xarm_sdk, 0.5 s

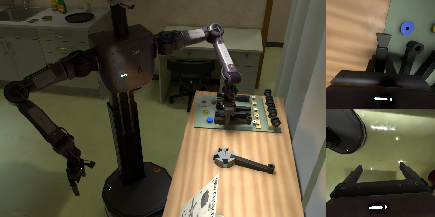R 287 -381 2, 0 0 -100, 87 -50 0, 110. L 296 493 64, 0 -1 -100, -88 47 0, 25. Base. Camera 1361 -419 1127, -74 35 -58, 45 89 -4
right.set_servo_cartesian([287.2, -381.1, 1.7, -179.9, 0.1, 60.1])
right.set_gripper_position(850)
left.set_servo_cartesian([296.0, 493.4, 64.1, 179.9, -0.4, -118.0])
left.set_gripper_position(196)
base.move(0.0, 0.0, 0.0)

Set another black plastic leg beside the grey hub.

right.set_servo_cartesian([287.8, -381.4, 1.3, -179.9, 0.1, 60.1])
left.set_servo_cartesian([365.2, 442.8, 96.8, 180.2, -0.2, -139.1])
left.set_gripper_position(3)
